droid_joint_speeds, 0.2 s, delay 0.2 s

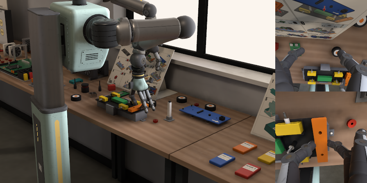R joints 93 12 -116 125 -69 -11 -85, 323 -45 850, 0 -3 -100, 26 -96 3, 21, tips 0 -20 144, 23 84 143, 0 19 146, -23 81 144. L joints 109 36 -117 102 -71 11 -101, 536 203 961, 1 0 -100, 26 -97 0, 75, tips 0 47 144, 23 -103 129, 0 -46 146, -23 -103 129. Torso joints 755. Base. Camera -624 -1819 1623, 44 83 -33, 88 -47 0

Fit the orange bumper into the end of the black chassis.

[-0.03, 0.00, -0.02, -0.02, 0.01, -0.03, -0.02, 0.95, 0.000, 0.000, 0.000, 0.000, 0.000, 0.000, 0.000, 0.000, 0.000, 0.000, 0.000, 0.000, 0.00, 0.00, 0.00, 0.00, 0.00, 0.00, 0.00, 0.40, 0.000, 0.000, 0.000, 0.000, 0.000, 0.000, 0.000, 0.000, 0.000, 0.000, 0.000, 0.000, 0.000, 0.000, 0.000, 0.00]
